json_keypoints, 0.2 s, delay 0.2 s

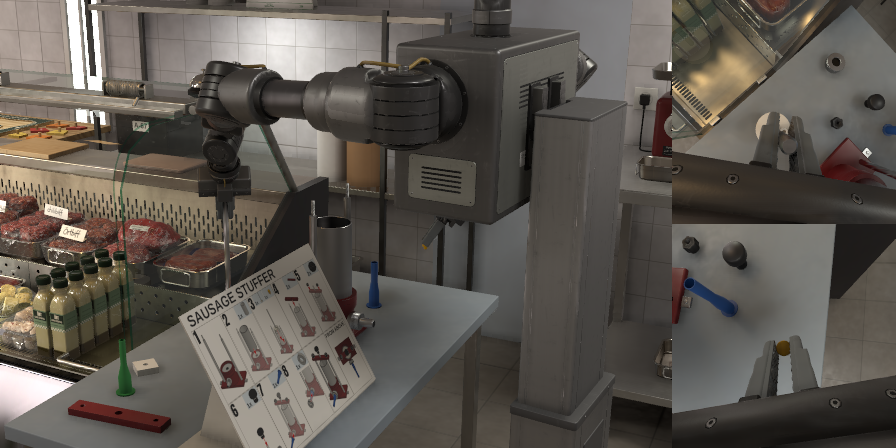R 404 -482 137, 50 22 -84, 40 -92 0, 14. L 692 -69 262, 33 -38 -86, -76 -65 0, 12. Base. Camera -587 1459 842, 52 -80 -29, -84 -54 0
{"right": {"points": [344.2, -508.0, 237.3, 397.2, -466.0, 136.7, 410.9, -497.2, 136.6]}, "left": {"points": [653.1, -23.1, 365.7, 680.3, -79.4, 262.1, 704.3, -58.9, 262.0]}, "base": [0.0, 0.0, 0.000]}

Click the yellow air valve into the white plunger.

{"right": {"points": [343.8, -508.6, 237.1, 399.6, -472.8, 136.5, 407.8, -491.5, 136.5]}, "left": {"points": [621.4, -73.2, 355.9, 673.3, -105.0, 252.0, 681.1, -85.1, 251.9]}}
